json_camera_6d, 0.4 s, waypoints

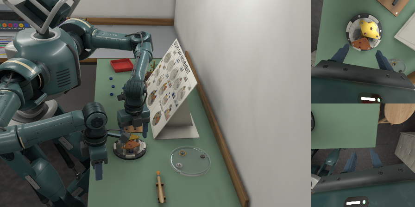R -180 208 1115, -5 83 55, 30 54 -79, 40. L -84 126 1360, -5 84 55, 92 -17 35, 80. Base. Camera 935, 5 -84 -55
{"right": {"position": [-0.180, 0.208, 1.115], "rotation": [0.952, -0.124, 0.281, 0.302, 0.537, -0.788], "gripper": 0.040}, "left": {"position": [-0.084, 0.126, 1.360], "rotation": [-0.391, -0.521, 0.759, 0.919, -0.174, 0.354], "gripper": 0.080}, "base": [0.000, 0.000, 0.000]}

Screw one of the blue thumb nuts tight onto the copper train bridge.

{"right": {"position": [-0.179, 0.208, 1.115], "rotation": [0.952, -0.124, 0.281, 0.302, 0.538, -0.787], "gripper": 0.040}, "left": {"position": [-0.084, 0.126, 1.360], "rotation": [-0.391, -0.522, 0.758, 0.919, -0.174, 0.354], "gripper": 0.080}, "base": [0.006, -0.049, 0.140]}
